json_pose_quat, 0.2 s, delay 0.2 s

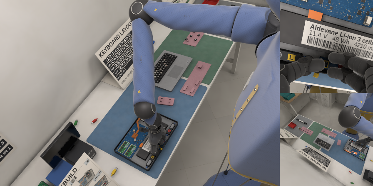R 508 15 25, 2 -4 -100, -2 -100 4, 5, tips 0 -14 158, 15 13 160, -15 13 159. Base. Camera 208 581 1239, 33 -55 -77, -92 -35 -14
{"arm": {"position": [0.508, 0.015, 0.025], "rotation": [0.020, 1.000, -0.010, 0.010], "gripper": 0.005, "thumb": [0.000, -0.014, 0.158], "index": [0.015, 0.013, 0.160], "middle": [-0.015, 0.013, 0.159]}, "base": [0.000, 0.000, 0.000]}

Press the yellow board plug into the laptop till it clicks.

{"arm": {"position": [0.509, 0.018, 0.034], "rotation": [0.041, 0.998, -0.006, 0.052], "gripper": 0.009, "thumb": [0.000, -0.016, 0.159], "index": [0.015, 0.015, 0.160], "middle": [-0.015, 0.015, 0.160]}}
